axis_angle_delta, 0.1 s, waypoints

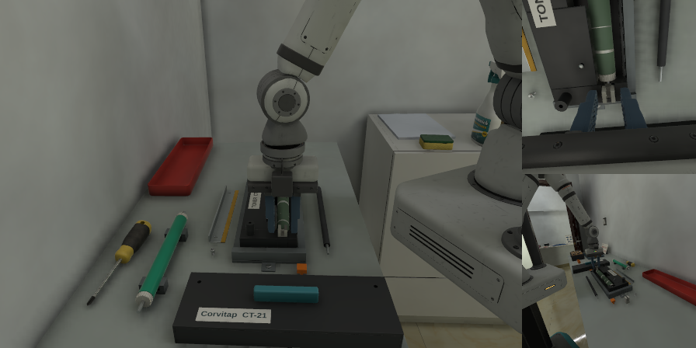R 178 416 62, 0 0 -100, -46 -89 0, 28. Base. Camera -323 661 422, 84 -35 -43, -39 -92 -2

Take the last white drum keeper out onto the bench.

position: -0.1 0.0 0.0; rotation: -0.54 0.05 -0.84 0.2; gripper: 0.9
base: 0.0 0.0 0.0
